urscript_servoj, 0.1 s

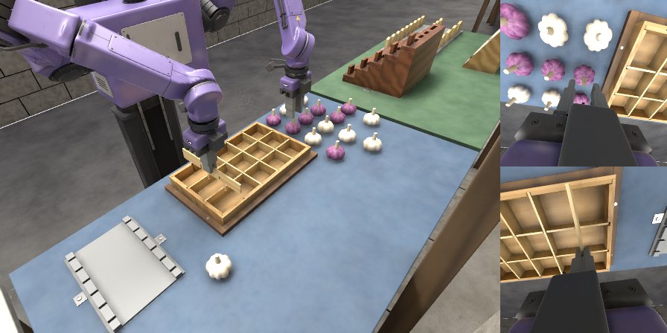R joints 130 23 41 109 -37 -67 71, 449 -116 95, -7 -1 -100, 7 -100 1, 3. L joints 150 14 6 120 -18 -39 33, 434 249 81, 0 0 -100, 2 -100 0, 32. Torso joints 710. Base. Camera 933 -426 582, -55 51 -66, 71 70 -5
servoj([2.2635, 0.4066, 0.7222, 1.8938, -0.6424, -1.1758, 1.2476]) # right
rq_move(248) # right
servoj([2.6182, 0.2460, 0.1034, 2.0985, -0.3207, -0.6757, 0.5798]) # left
rq_move(168) # left
set_torso([0.710])
set_base([0.000, 0.000, 0.0000])

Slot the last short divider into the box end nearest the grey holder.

servoj([2.2345, 0.3700, 0.7157, 1.8684, -0.6469, -1.1306, 1.2848]) # right
rq_move(255) # right
servoj([2.6187, 0.2451, 0.1045, 2.0990, -0.3199, -0.6762, 0.5808]) # left
set_base([0.000, 0.000, -0.0002])
